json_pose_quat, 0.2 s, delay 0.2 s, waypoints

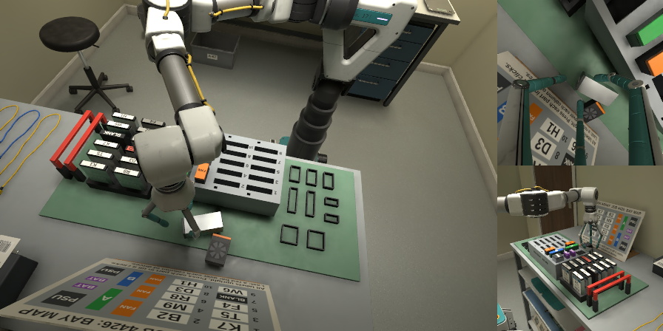R 648 -394 900, 0 0 -100, -38 93 0, 64, tips 0 -38 199, 33 20 199, -34 20 199. Base. Camera 870 -250 1538, -56 -1 -83, -16 98 10
{"arm": {"position": [0.648, -0.394, 0.900], "rotation": [0.001, -0.191, 0.982, -0.002], "gripper": 0.064, "thumb": [0.000, -0.038, 0.199], "index": [0.033, 0.020, 0.199], "middle": [-0.034, 0.020, 0.199]}, "base": [0.000, 0.000, 0.000]}

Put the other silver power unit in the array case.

{"arm": {"position": [0.650, -0.392, 0.867], "thumb": [0.000, -0.038, 0.200], "middle": [-0.033, 0.020, 0.199]}, "base": [0.000, 0.001, 0.000]}
